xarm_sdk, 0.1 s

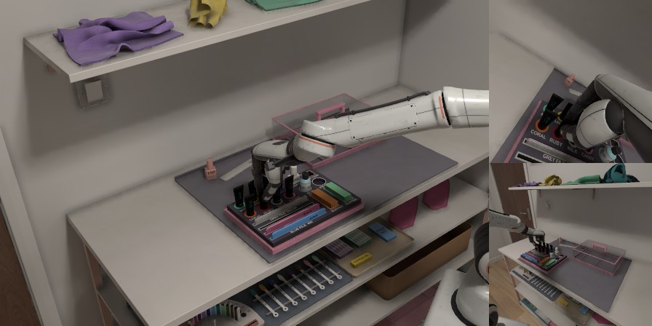R 649 48 96, 19 -2 -98, 87 -47 18, 0, tips 21 52 177, 23 78 179, 9 64 89, -15 61 79, -31 59 72. Base. Camera 47 1097 931, 45 -72 -52, -86 -51 -5
arm.set_servo_cartesian([648.9, 47.7, 96.5, 169.9, -4.0, 62.2])
arm.set_gripper_position(0)
arm.move_thumb(21.4, 52.5, 176.8)
arm.move_index(23.2, 78.1, 178.6)
arm.move_middle(9.3, 63.8, 88.9)
arm.move_ring(-14.7, 61.0, 79.3)
arm.move_little(-31.2, 59.4, 72.3)
base.move(0.0, 0.0, 0.0)

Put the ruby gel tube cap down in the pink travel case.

arm.set_servo_cartesian([648.9, 47.6, 96.6, 169.9, -4.0, 62.2])
arm.move_thumb(21.4, 50.6, 176.8)
arm.move_index(22.2, 80.0, 178.6)
arm.move_middle(9.3, 63.7, 88.6)
arm.move_ring(-14.6, 60.7, 79.1)
arm.move_little(-30.6, 59.3, 72.4)
base.move(0.1, 0.1, 0.0)
